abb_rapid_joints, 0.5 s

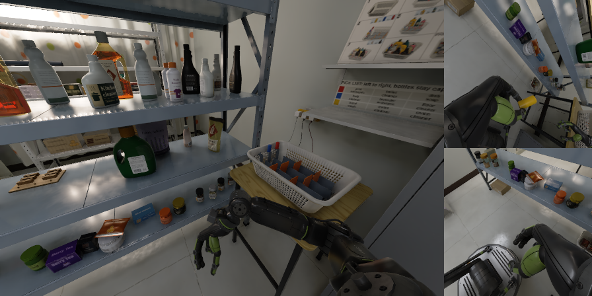R joints 26 48 -37 121 77 -78 39, 321 -111 748, -57 36 -74, 80 46 -39, 36, tips 15 21 124, 24 72 125, 6 72 125, -10 41 66, -21 39 59. L joints -20 25 52 114 91 -97 61, 293 357 796, 19 -97 -17, -66 -25 71, 7, tips 15 -31 125, 17 -60 125, 7 -45 63, -10 -43 56, -22 -42 51. Torso joints 290. Base. Head -29 29. Camera 99 -43 1286, 77 -42 -48, -48 -88 0
T_ROB_R: MoveAbsJ [26.1,47.8,-36.7,121.2,76.7,-78.3,38.7], vmax, fine, tool0;
T_ROB_R: g_MoveTo 36.1;
T_ROB_R: Set_thumb [15.1,21.2,124.1];
T_ROB_R: Set_index [24.2,72.1,125.2];
T_ROB_R: Set_middle [6.4,72.4,125.4];
T_ROB_R: Set_ring [-9.9,40.7,66.4];
T_ROB_R: Set_little [-21.0,39.4,59.4];
T_ROB_L: MoveAbsJ [-20.2,24.9,51.7,114.4,90.5,-97.4,61.2], vmax, fine, tool0;
T_ROB_L: g_MoveTo 6.7;
T_ROB_L: Set_thumb [15.2,-31.1,124.6];
T_ROB_L: Set_index [16.5,-60.5,124.7];
T_ROB_L: Set_middle [6.5,-45.0,62.7];
T_ROB_L: Set_ring [-10.1,-43.4,55.6];
T_ROB_L: Set_little [-22.0,-41.9,50.9];
Set_torso [289.7];
Set_base [0.0,0.0,0.0];
Set_head [-28.6,28.5];

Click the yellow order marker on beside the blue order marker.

T_ROB_R: MoveAbsJ [40.4,33.5,-37.6,113.3,82.1,-82.1,40.5], vmax, fine, tool0;
T_ROB_R: g_MoveTo 36.3;
T_ROB_R: Set_thumb [15.2,21.0,124.1];
T_ROB_R: Set_middle [6.3,72.1,124.7];
T_ROB_R: Set_little [-20.8,39.4,59.5];
T_ROB_L: MoveAbsJ [-9.4,31.2,39.5,108.1,101.6,-95.6,65.8], vmax, fine, tool0;
T_ROB_L: g_MoveTo 0.0;
T_ROB_L: Set_thumb [17.3,-45.2,120.5];
T_ROB_L: Set_index [18.4,-46.5,119.7];
T_ROB_L: Set_middle [6.5,-45.0,62.6];
T_ROB_L: Set_ring [-10.2,-43.6,55.3];
T_ROB_L: Set_little [-21.2,-41.1,50.8];
Set_base [0.1,0.0,0.0];
